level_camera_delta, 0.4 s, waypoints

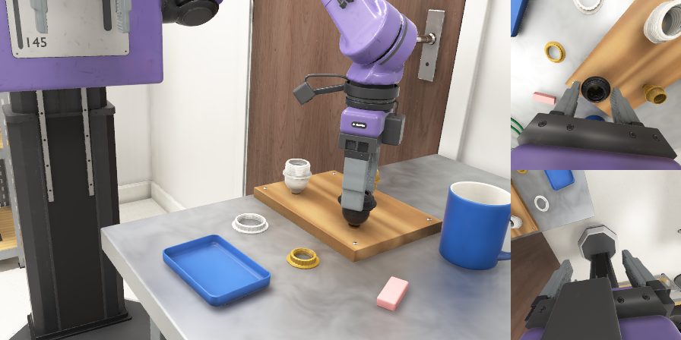R -226 61 690, 0 100 0, -87 0 -48, 94. L 156 266 637, 0 100 0, 42 0 91, 57. Camera 338, 2 35 94, 100 -4 0

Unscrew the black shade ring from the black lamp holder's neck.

R500500500 L500500500500625500500
